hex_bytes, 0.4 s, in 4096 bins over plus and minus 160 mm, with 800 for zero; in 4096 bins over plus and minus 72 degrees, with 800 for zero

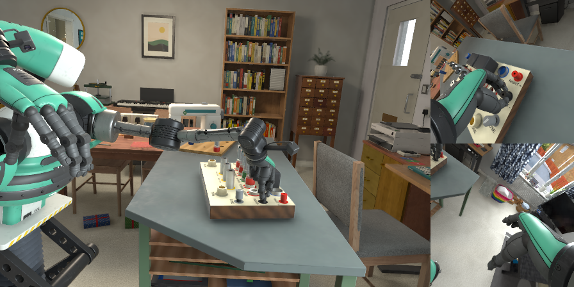R -236 147 441, 1 100 0, 99 -1 -15, 96, tips 15 -12 123, 21 106 124, 4 106 125, -13 107 122, -28 104 102. L 160 358 865, -1 100 -1, -45 -1 -89, 10, tips 15 -34 123, 24 -60 125, 6 -59 125, -10 -41 58, -21 -40 52. Base. Camera 433, 1 24 97, 100 -5 0

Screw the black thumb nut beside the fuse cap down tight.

8008008008008008000008008008008008008008008008008008008008008008008047F97F47FF806CCCFEA80080080080080080080280C7F38008008007FB7F27F5800800800
